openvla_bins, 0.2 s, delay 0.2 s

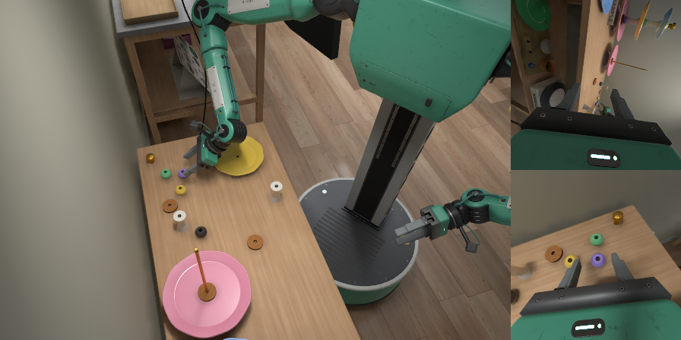R -221 -19 1258, -72 46 52, -9 -80 59, 59. L 390 179 1035, -90 41 14, -35 -48 -81, 60. Base. Camera 1051, 1 -61 -79

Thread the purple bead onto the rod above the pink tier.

123 133 134 128 128 128 137 128 128 128 128 128 128 139 128 128 128
